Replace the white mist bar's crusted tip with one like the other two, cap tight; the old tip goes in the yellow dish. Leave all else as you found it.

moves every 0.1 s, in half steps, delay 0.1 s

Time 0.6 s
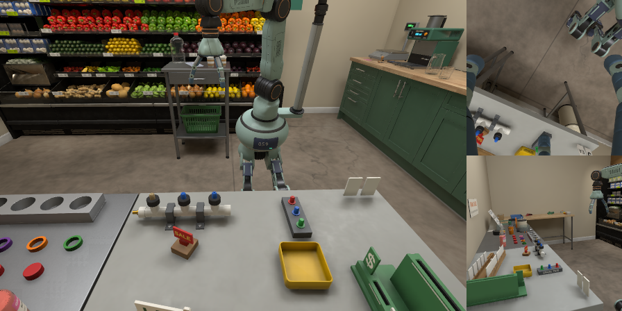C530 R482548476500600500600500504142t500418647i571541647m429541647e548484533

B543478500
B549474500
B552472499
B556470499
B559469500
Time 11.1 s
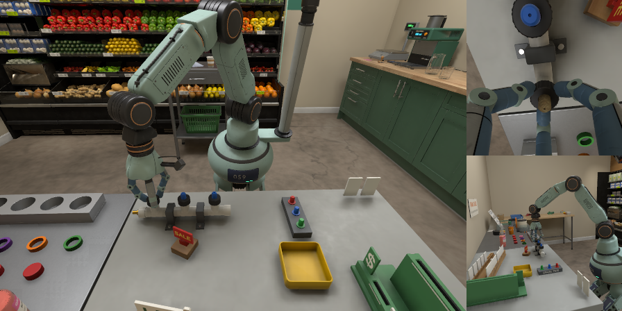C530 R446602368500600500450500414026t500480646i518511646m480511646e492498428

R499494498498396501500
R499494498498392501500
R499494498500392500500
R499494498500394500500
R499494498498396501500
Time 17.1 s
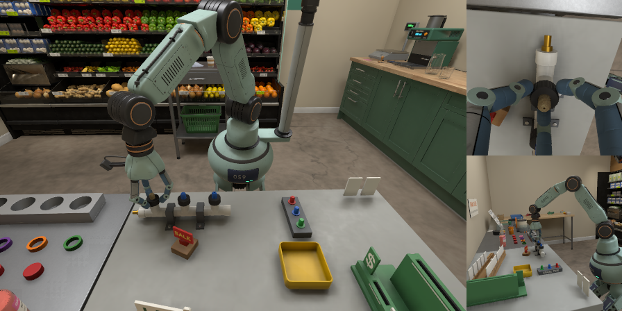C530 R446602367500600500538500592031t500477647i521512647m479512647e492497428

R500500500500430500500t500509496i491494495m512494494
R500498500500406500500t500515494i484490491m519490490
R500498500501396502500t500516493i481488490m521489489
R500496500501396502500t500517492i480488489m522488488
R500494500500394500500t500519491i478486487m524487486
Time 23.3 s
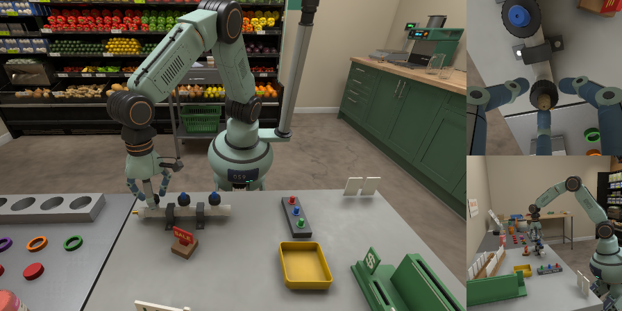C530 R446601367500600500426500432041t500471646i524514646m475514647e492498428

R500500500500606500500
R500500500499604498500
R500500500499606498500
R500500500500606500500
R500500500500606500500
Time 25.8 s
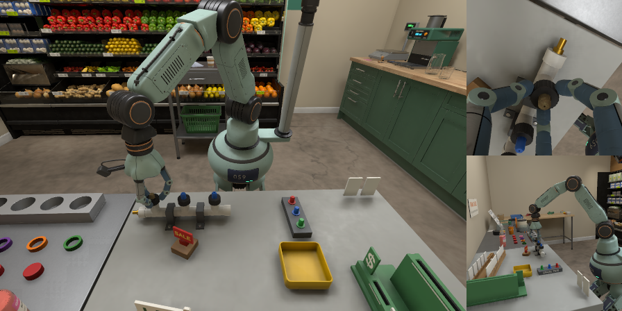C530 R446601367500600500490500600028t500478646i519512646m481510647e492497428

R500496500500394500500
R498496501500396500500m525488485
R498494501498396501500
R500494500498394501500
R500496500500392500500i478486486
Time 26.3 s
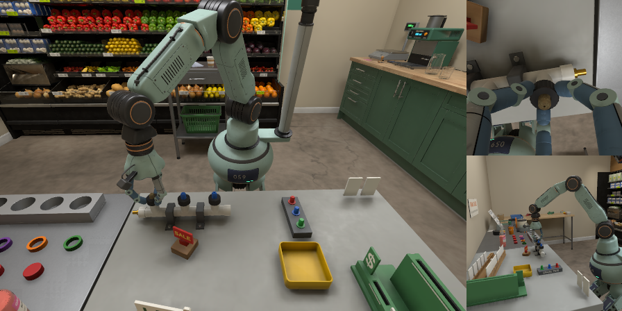C530 R446601367500600500416500554027t500479646i518511646m481510646e492497428

R500494500501392502500
R500494500501394502500
R500496500500394500500
R500496500500394500500
R500494500500394500500
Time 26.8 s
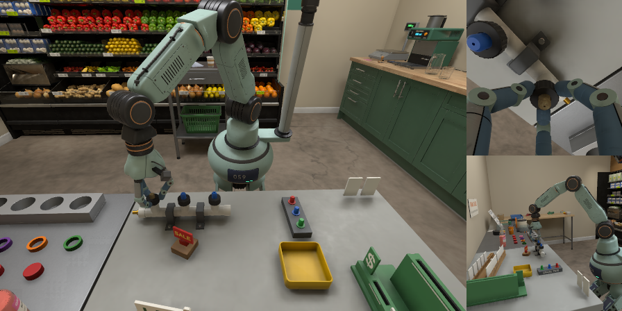C530 R446601367500600500410500457027t500479646i518511646m481510646e492497428

R500494500500394500500
R500496500500394500500
R500496500500394500500
R500494500500394500500
R500494500498396501500
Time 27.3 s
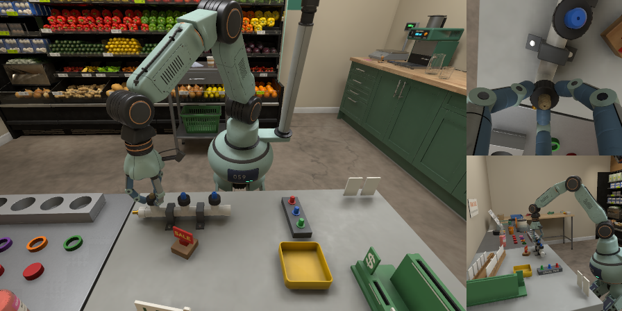C530 R446601367500600500488500401027t500479646i518511646m481510646e492497428

R500496500500394503500
R500496500501394502500
R500494500500394500500
R500494500500394500500
R500496500501392502500
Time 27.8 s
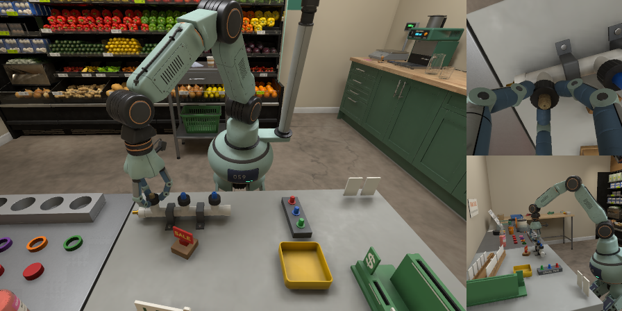C530 R446601367500600500583500445027t500479646i519511646m481510646e492497428

R500496500501392502500
R501494502500392500500
R501494502500394500500
R501496502498394501500
R501496502498402501500i478485486m525489485
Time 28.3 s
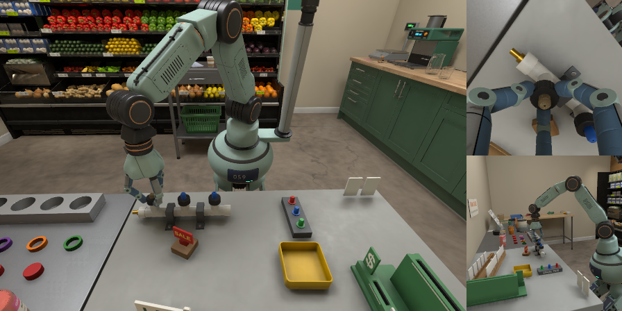C530 R446601367500600500591500542027t500479646i518511646m481510646e492497428

R500494500500440500500
hold
R501496502500496500500
hold
hold
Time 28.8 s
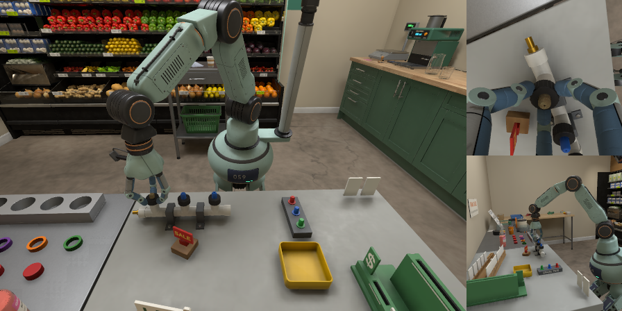C530 R446601367500600500576500565026t500479646i519511646m482510646e492497428

R500496500500504500500t500513494i483489490m519491490
R500498500500508500500t500505498i494496497m507497497
R501498502500510500500t500499500i501501500m499500500
R500498503500512500500t500497500i502502500m497501500
R498500501500526500500t500496500i503503500m496502500
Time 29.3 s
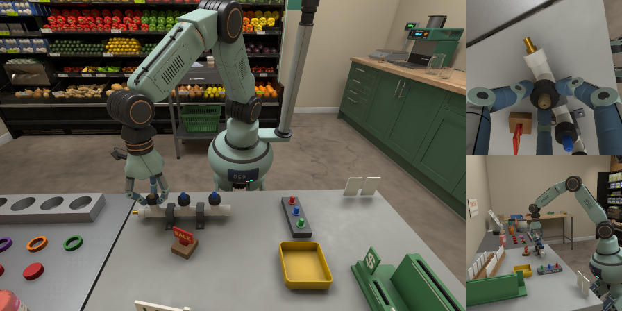C530 R446601367500600500580500560030t500477646i521511646m480511647e492497428

R500500500500542500500
R500500500500566500500i502501500
R500500500500586500500t500499500m498501500
R500502500500596500500t500499500i501500500m498501500
R500502500499598498500t500498500
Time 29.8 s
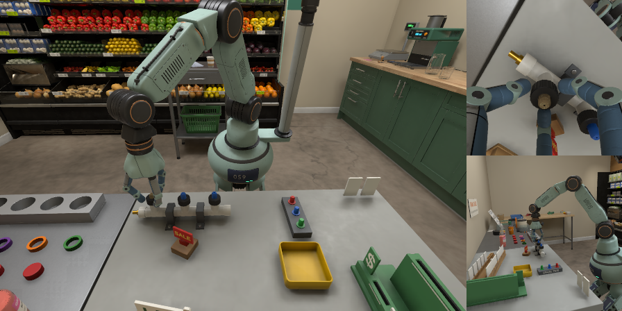C530 R446601367500600500600500506037t500473646i523514646m477513647e493497428

R500500500499596498500
R500498500500598500500
R500500500500598500500
R500500500499598498500
R500500500499596498500
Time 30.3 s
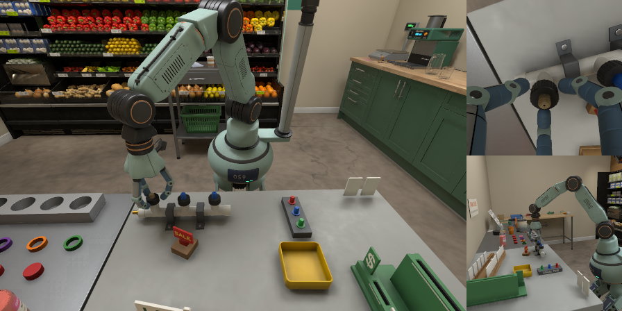C530 R446601367500600500564500423040t500472646i524514646m476514647e493497428

R500500500502596499500i501501500
R500500500502598499500
R500500500499592498500
R500500500499554498500
R500500500500520500500
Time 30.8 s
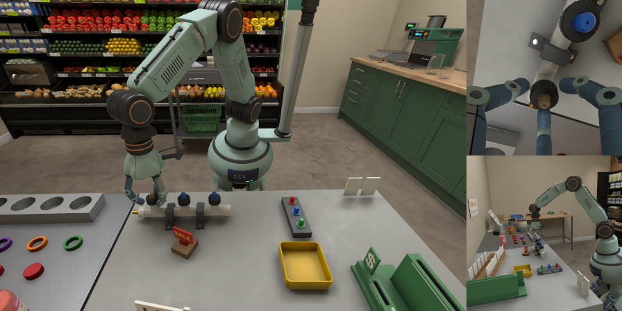C530 R446601367500600500481500402041t500472646i525515646m476514647e492497428

hold
hold
R500500500500496500500t500504500i496498500m504498500
R500500500500492500500
R500500500500490500500i496498500m504498500
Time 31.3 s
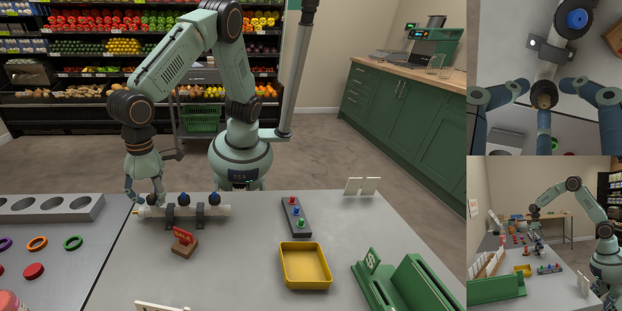C530 R446601367500600500482500402037t500474646i523514646m477513647e492497428

R500500500500488500500t500504500i496497500m504497500
R500500500500474500500t500504500i496497500m504497500
R500500500500458500500t500499500i499499500m501500500
R500500500500434500500t500506498i492495496m510495496
R500500500500414500500t500514494i483489491m519490490
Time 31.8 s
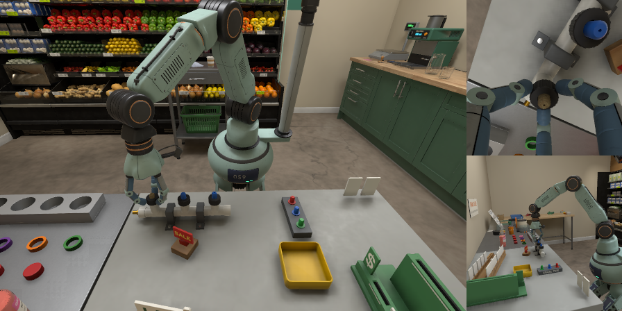C530 R446601367500600500509500400031t500476647i520512647m479511647e492497428

R500498500501406502500t500520491i477485486m525487485
R500496500501402502500t500518491
R501496502500402500500
R501496502498400501500
R500496500498400501500
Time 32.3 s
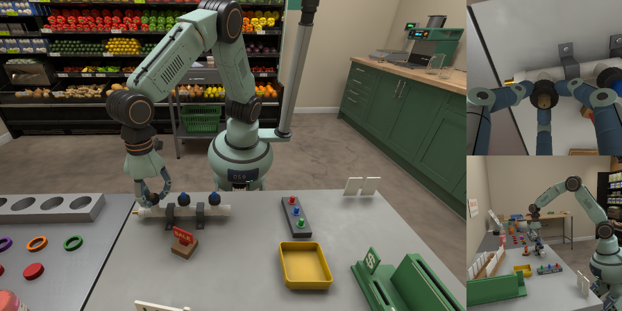C530 R446601367500600500589500454027t500478646i519511646m481511646e493497428

R500496500500402500500
R500496500501402502500
R501498502501402502500
R501500502500402500500i476488486m521486487
R500500500500410500500
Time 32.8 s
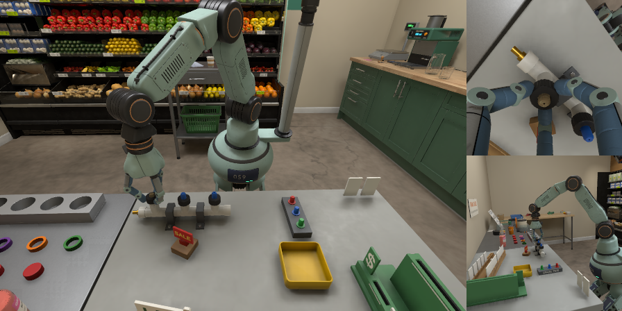C530 R446600367500600500593500537027t500478646i520510646m483511646e493497428

R499500498500446500500
R500500500500482500500
hold
hold
R500492500
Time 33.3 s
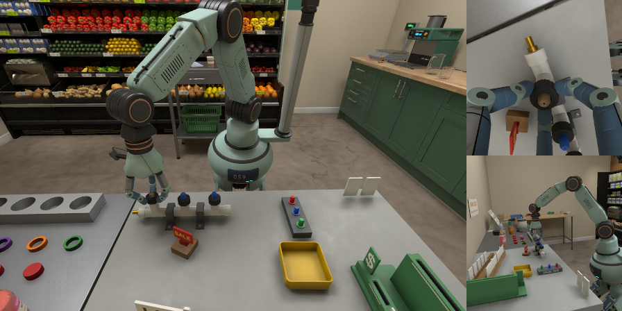C530 R446600367500600500576500565027t500478646i519510646m482511646e493497428

R500482500
R500468500
R499456498
R496442482500498500500
R494436464
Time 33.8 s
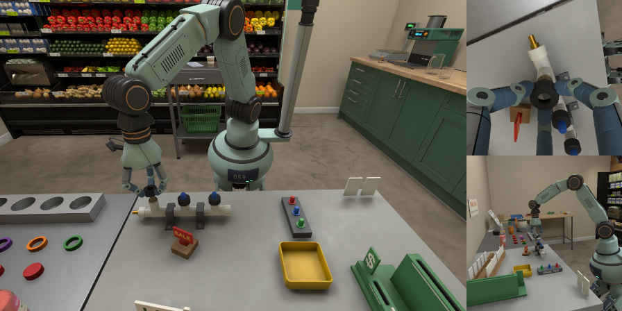C530 R446592367500600500576500565027t500478646i519510646m482511646e494496430

R489458435500496500500
R487486411500496500500
R485514403500496500500i476489486m520486488
R485532410
R491560436498496501500
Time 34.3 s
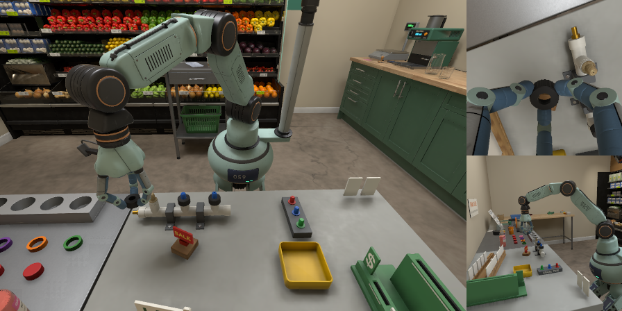C530 R442586346500600501574500568027t500478646i519511646m482510646e489504420

R494586464497496500500
R499596486
R498598497
R498582501
R500566500
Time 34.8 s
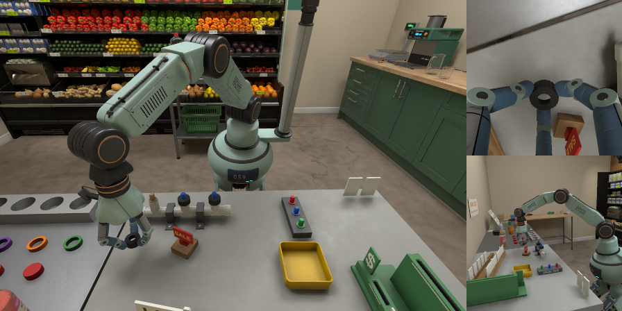C530 R441610339500600500572500569027t500478646i518511646m481510646e483517409

R501544502
R500526500i477487487m522487487
R500512500
hold
hold
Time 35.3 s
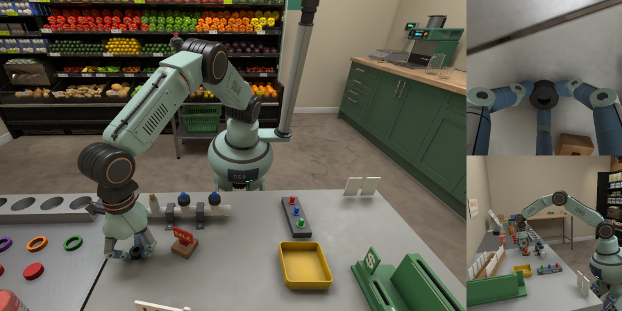C530 R441619339500600500572500569027t500478646i519511646m481510646e482520407

hold
R500498500t500509496i488493494m512493494
Rt500499500i499500500m501500500
R500498500t500498500i502501500m498501500
R500494500t500496500i503502500m496502500
R500476500t500495500i505503500m494503500
